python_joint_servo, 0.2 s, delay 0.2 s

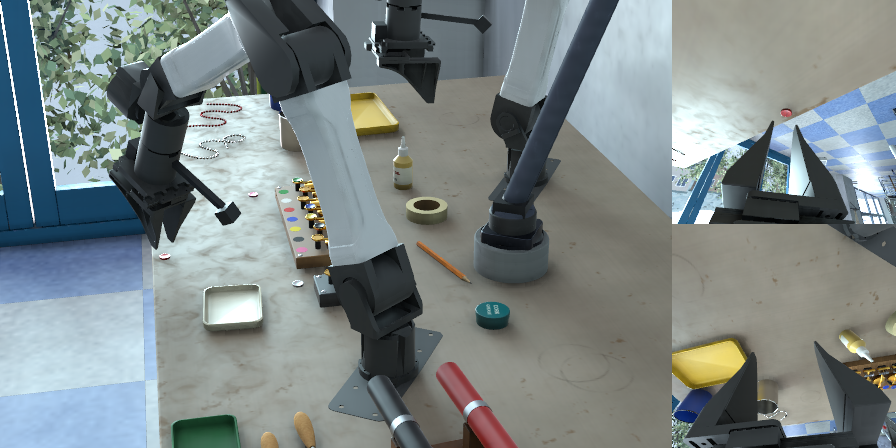R joints -8 -12 116 74 87 -42, 251 -348 115, 5 5 -100, -56 83 1, 75. L joints 21 23 98 35 90 1, 457 149 31, 38 -14 -91, 34 94 0, 26. Camera -344 1312 705, 38 -82 -43, -91 -41 -3
right.servo_j([-0.143, -0.204, 2.022, 1.285, 1.518, -0.735])
right.gripper.move(0.075)
left.servo_j([0.364, 0.409, 1.705, 0.609, 1.576, 0.012])
left.gripper.move(0.026)

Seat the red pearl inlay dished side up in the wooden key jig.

left.servo_j([0.360, 0.414, 1.722, 0.591, 1.568, 0.008])
